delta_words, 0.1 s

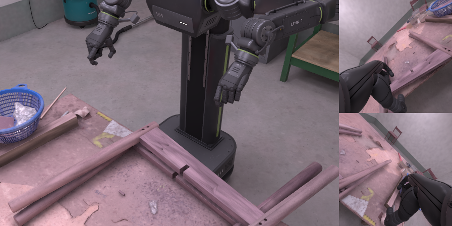R -208 581 986, 0 100 0, -63 0 -78, 31, tips 13 8 93, 13 68 92, 5 37 62, -8 33 56, -18 33 50. L 158 592 793, 1 100 1, 65 -1 76, 31, tips 13 -8 93, 13 -68 92, 5 -36 62, -9 -33 56, -18 -33 50. Camera 836, 0 62 78, 100 0 0

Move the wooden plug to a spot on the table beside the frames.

R left 20 down 10 away 13 ccw 2 close 14t501511497i501491499m500500500r500500500l501499500 L left 56 down 21 near 24 tipaway 0 close 14t501489497i501509499m500500500r500500500l500501500
